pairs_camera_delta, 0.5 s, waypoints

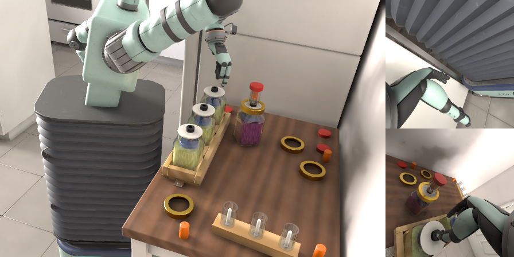R 88 -150 1186, -8 83 55, 29 55 -78, 24, tips 12 12 104, 12 61 105, 6 37 55. L -284 7 1788, -8 83 55, -68 -44 58, 81, tips 13 10 103, 18 -89 104, 3 -89 105. Base. Camera 1521, 8 -83 -55

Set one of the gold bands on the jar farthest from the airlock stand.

R: position x=+110 y=+20 z=-80 rotation rx=-0.1 ry=+0.0 rz=+0.0 grip=-2 thumb thumb_x=+0 thumb_y=+4 thumb_z=+0 index index_x=+0 index_y=+3 index_z=+0 middle middle_x=-1 middle_y=+0 middle_z=+6 | L: position x=+0 y=+0 z=+0 rotation rx=+0.1 ry=+0.0 rz=+0.1 | base forward=+0 left=+0 turn_left=+0.0
